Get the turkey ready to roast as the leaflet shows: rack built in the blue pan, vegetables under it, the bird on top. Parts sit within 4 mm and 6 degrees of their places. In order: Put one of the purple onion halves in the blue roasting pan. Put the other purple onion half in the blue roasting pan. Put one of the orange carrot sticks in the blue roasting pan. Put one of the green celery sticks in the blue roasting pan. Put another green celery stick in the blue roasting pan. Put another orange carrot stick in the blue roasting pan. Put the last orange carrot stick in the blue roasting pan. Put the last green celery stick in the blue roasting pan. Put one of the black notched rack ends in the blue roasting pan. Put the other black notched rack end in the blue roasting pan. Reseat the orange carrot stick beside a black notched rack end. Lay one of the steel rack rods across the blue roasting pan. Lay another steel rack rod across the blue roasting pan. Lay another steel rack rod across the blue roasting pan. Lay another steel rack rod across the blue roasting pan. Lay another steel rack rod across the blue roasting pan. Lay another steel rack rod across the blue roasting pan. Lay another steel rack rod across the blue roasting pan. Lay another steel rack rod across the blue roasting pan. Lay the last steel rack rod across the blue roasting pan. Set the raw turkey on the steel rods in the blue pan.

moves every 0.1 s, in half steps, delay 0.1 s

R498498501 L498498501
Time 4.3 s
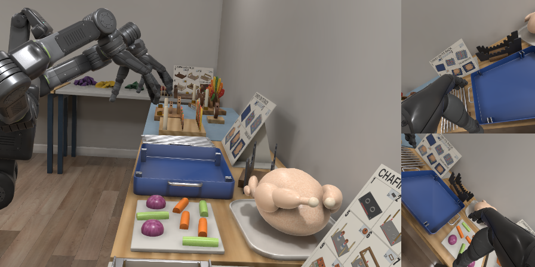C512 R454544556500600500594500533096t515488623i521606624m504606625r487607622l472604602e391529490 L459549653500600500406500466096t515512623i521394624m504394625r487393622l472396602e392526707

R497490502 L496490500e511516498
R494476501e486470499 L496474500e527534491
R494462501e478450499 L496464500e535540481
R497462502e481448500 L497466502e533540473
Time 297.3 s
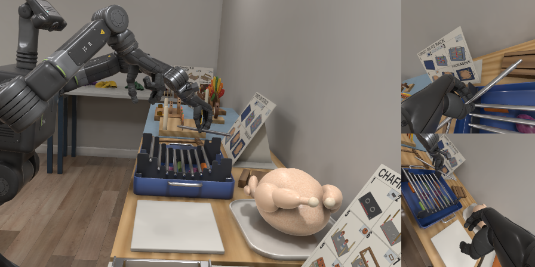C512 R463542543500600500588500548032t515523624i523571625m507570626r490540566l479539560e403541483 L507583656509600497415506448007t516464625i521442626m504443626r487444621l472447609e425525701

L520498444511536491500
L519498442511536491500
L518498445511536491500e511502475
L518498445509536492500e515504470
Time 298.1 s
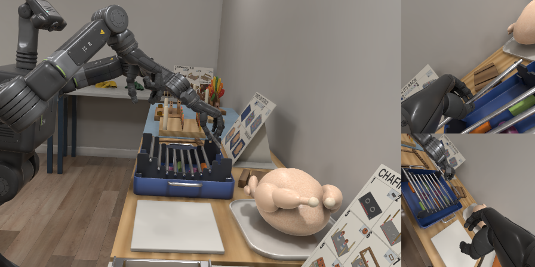C512 R462542543500600500588500548032t515523624i523571625m507570626r490540566l479539560e403541483 L516585633519598504402519496007t516464625i521442626m504443626r487444622l472447609e431528689

L502508487
hold
hold
Lt499485494m500505497
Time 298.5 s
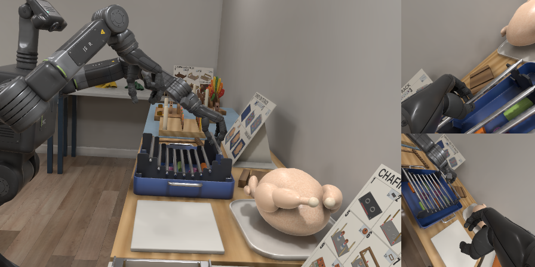C512 R463542543500600500588500548032t515523624i523571625m507570626r490540566l479539560e403541483 L518587629521598504402521499007t516464625i521442626m504443626r487444622l472447609e432530686

hold
hold
hold
L498496504
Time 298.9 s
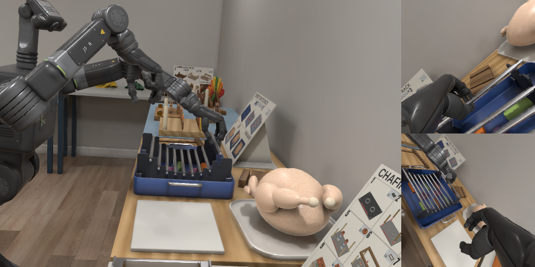C512 R463542543500600500588500548032t515523624i523571625m507570626r490540566l479539560e403541483 L518587629521598504402521499007t515464624i521442626m504443625r487444622l472447609e432530686

hold
hold
L498496501500502500500
hold
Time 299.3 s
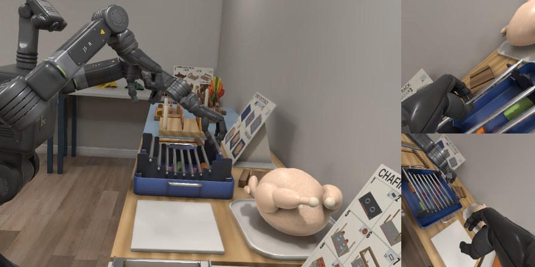C512 R463542543500600500588500548032t515523624i523571625m507570626r490540566l479539560e403541483 L518587629521598504402521499007t515464624i521442626m504443625r487444622l472447609e432530687

L498498504
L497500507
L496504509502500499500
L496510509504500500500
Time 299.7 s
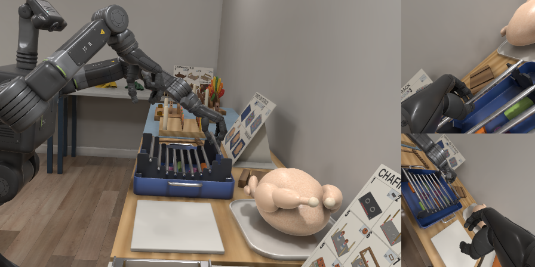C512 R463542543500600500588500548032t515523624i523571625m507570626r490540566l479539560e403541483 L518587629521598504402521500007t515464624i521442626m504443625r487444622l472447609e432530687

L497518507507500500500
L498522501507500500500
L497522499
L497518499
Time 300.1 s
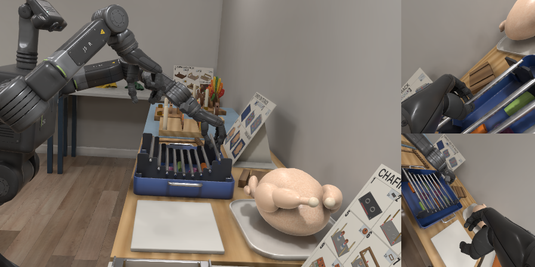C512 R463542543500600500588500548032t515523624i523571625m507570626r490540566l479539560e403541483 L518592630520598508402520501007t515464624i521442626m504443625r487444622l472447609e433531686

L497512499500500500500
L499508498498500501500
L498506501496500500500
L498506504493500500500e500502504
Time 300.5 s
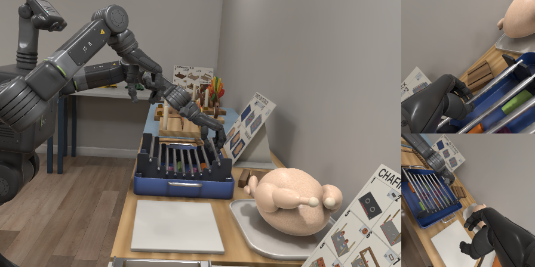C512 R463542543500600500588500548032t515523624i523571625m507570626r490540566l479539560e403541483 L518595629520598508402520501007t515464624i521442626m504443625r487444622l472447609e434533686

L497504507492500498500
L498502504t500492498i500504499m500502499r500501500
Lt501500500i500501500m500501500r500501500
Lt500501500i500499500m500499500r500499500l500499500
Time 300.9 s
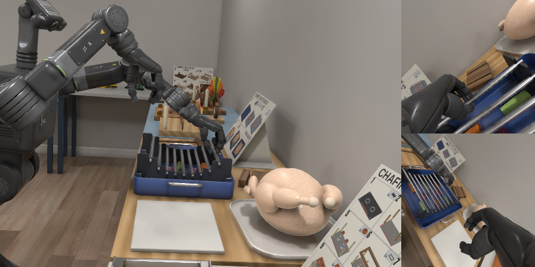C512 R463542543500600500588500548032t515523624i523571625m507570626r490540566l479539560e403541483 L518596630521598504402521500008t515465624i521442626m504442625r487444622l472447609e433534687

Lt500501500i500498500m500498500r500498500l500498500
L497498502t500501500i500497500m500497500r500497500l500497500
Lt500502500i500497500m500497500r500496500l500496500
hold
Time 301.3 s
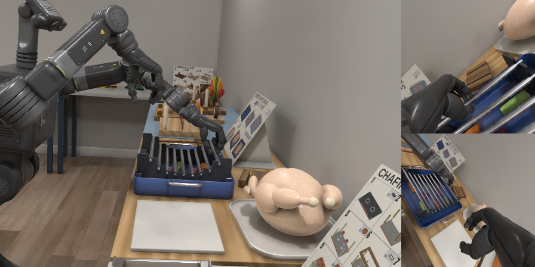C512 R463542543500600500588500548032t515523624i523571625m507570626r490540566l479539560e403541483 L518596630521598504402521500012t516467625i521439626m504440626r487441622l472445609e433534687

Lm500498500r500496500l500494500
Ll500494500
Ll500493500
hold
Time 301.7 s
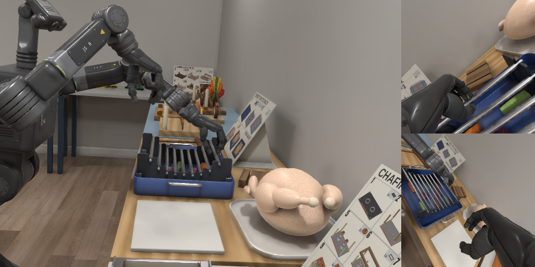C512 R463542543500600500588500548032t515523624i523571625m507570626r490540566l479539560e403541483 L518596630521598504402521500016t515468625i521438626m504438626r487437622l472438609e433534687

hold
R499498503 L498490501
R502498503499502498500 L498478501
R507498503499506498500 L499454503
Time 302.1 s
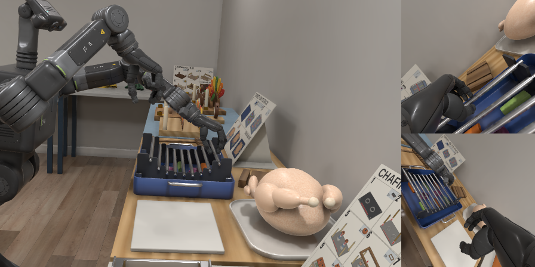C512 R463542543500600500588500548032t515523624i523571625m507570626r490540566l479539560e403541483 L518595630521598504402521500016t516468625i521438626m504438626r487437622l472435609e433534687

R511498503501508497500 L498434504
R516500504500510496500 L498416501496498500500e489462497
R521502504500514496500 L499412503494496501500e490462495
R525502503500516496500 L501426502487492506500e492474495
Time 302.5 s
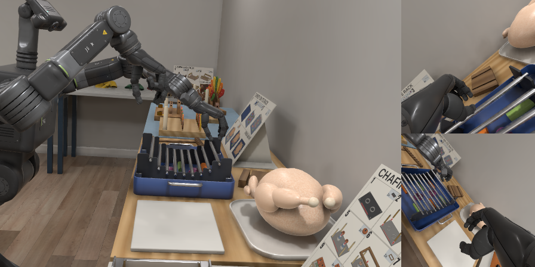C512 R466542543503600500590498543032t515523624i523571625m507570626r490540566l479539560e404541484 L518581630521598502402521499016t516468625i521438626m504438626r487437622l472435609e432528688

R530500503499518494500 L501450502480486510500
R531500505499518494500 L504470502474482511500
R531500505499518494500 L505478501472478512500
R531502505499518494500 L507484503472478512500
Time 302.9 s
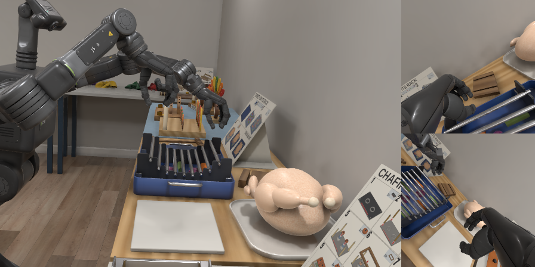C512 R473543544506600499595495531032t515523624i523571625m507570626r490540566l479539560e407540486 L519572629515598490402513486016t516468625i521438626m504438626r487437622l472435609e430525687

R531502505500518493500 L504484500471478513500
R530500503500518493500 L504486502470478511500
R528500504499518494500 L504484502470478511500
R529502506499518494500 L504484502471478513500
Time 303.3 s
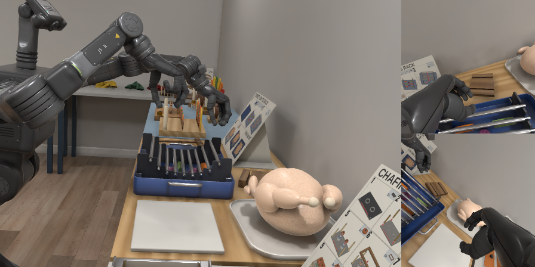C512 R480544544510599498598491518032t515523624i523571625m507570626r490540566l479539560e410540488 L520569628509595471405499469016t516468625i521438626m504438626r487437622l472435609e431527687

R531502505499518494500 L504486502471478513500
R531502505499518494500 L503486501470478511500
R530502503499518494500 L503486501470478511500
R529502506500518493500 L504484502471478513500e502504496
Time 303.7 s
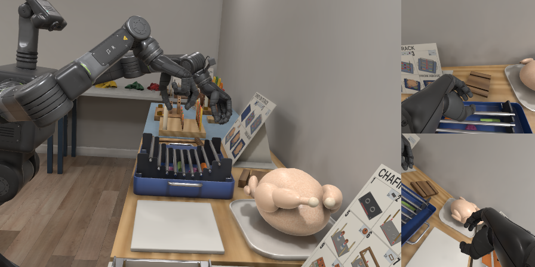C512 R487545544513599495599487506032t515523624i523571625m507570626r490540566l479539560e414539491 L521566628507588452412483456016t516468625i521438626m504438626r487437622l472435609e432529687

R529500506500518493500e517492516 L503486501471478513500e501502497
R531500505499518494500 L503486501471478513500
R530500503499518494500 L503486501470478511500
R531502505499518494500 L502486503470478511500
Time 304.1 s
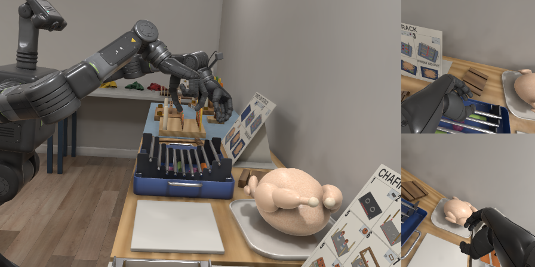C512 R494545545517598493598483493032t515523624i523571625m507571626r490540566l479539560e417538494 L522563627508576436422465449016t516468625i521438626m504438626r487437622l472435609e432530687

R531502505499518494500 L501486502471478513500
R529500506499518494500 L501486502471478513500
R528502504500518493500 L502488499471478513500
R531502505500518493500 L502488499470478511500
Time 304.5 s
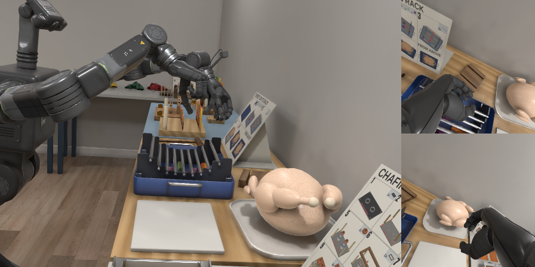C512 R501546545520598490596479480032t515523624i523571625m507571626r490540566l479539560e421537498 L523560626513562423434447446016t516468625i521438626m504438626r487437622l472435609e432532689

R531502505499518494500 L502488499470478511500
R531500505499518494500 L500486500471478513500
R531500505499518494500 L500486500471478513500
R531502505499518494500 L501486497470478511500e497504511
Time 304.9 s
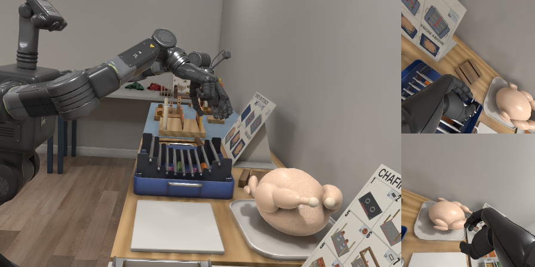C512 R508547546522597488591475468032t515523624i523571625m507570626r490540566l479539560e426537503 L525558625521546414449430450016t516468625i521438626m504438626r487437622l472435609e432534691

R529502506499518494500e520494530 L501488497470478511500
R531500505499518494500e519488531 L499488498471480513500
R530496503499518491500 L499484498471480513500
R529504506499518494500 L499490498471478513500
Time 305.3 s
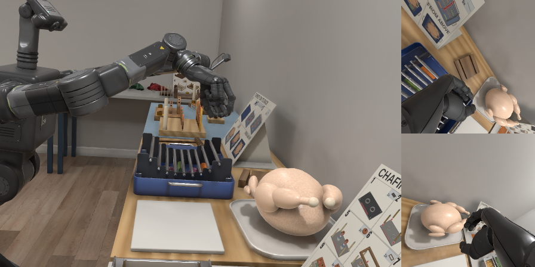C512 R515547546524596484585471457032t515523624i523571625m507571626r490540566l479539560e430536509 L526555624532529410462416460016t516468625i521438626m504438626r487437622l472435609e432535693

R531504505499518494500 L500490496470478511500
R528502504499516494500 L502486496470478511500
R523500503499514494500 L501486497471478513500
R518498503500512496500 L500486496472480512500
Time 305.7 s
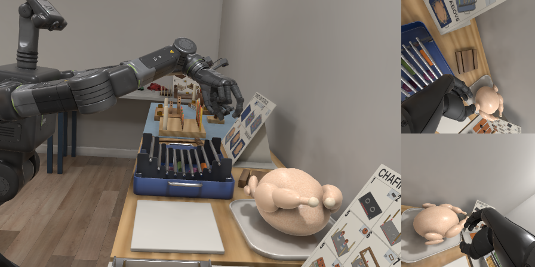C512 R521549547526595480578468447032t515523624i523571625m507570626r490540566l479539560e434535516 L527552623544513411476406474016t516468625i521438626m504438626r487437622l472435609e431537696

R515498502501510497500 L497488495474480511500
R510500501501506497500 L498490497479484508500
R505498501 L499494498487490506500
R500498500499502498500 L497496499
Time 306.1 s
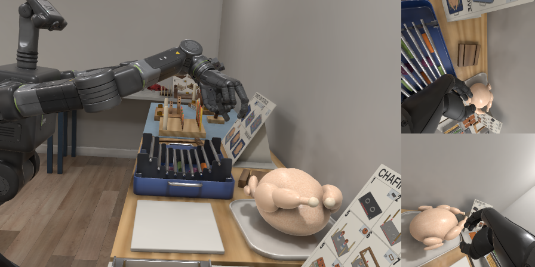C512 R525549547527594479574466442032t515523624i523571625m507570626r490540566l479539560e436535521 L528550623555502416485402488016t516468625i521438626m504438626r487437622l472435609e430537698

hold
L497496502499500498500
hold
L498498501
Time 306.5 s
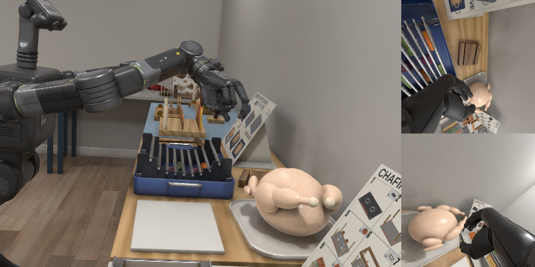C512 R525549547527594479574466442032t515523624i523571625m507570626r490540566l479539560e436535521 L528549623556501417486402489016t516468625i521438626m504438626r487437622l472435609e430538698

L497498499
hold
L496498498
R496496500
hold
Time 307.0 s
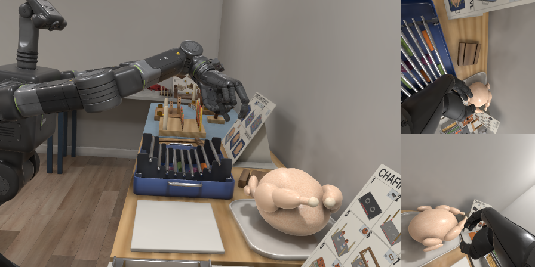C512 R525549547527594479574466442032t515523624i523571625m507570626r490540566l479539560e436535521 L528550622556501417486402489016t516468625i521438626m504438626r487437622l472435609e430538698

hold
R498496501
hold
Lt503499500i500495501m500499500
Lt523495499i503472501m500484504r500495501l500499500
Lt543474488i507443490m500451503r498476504l495488500
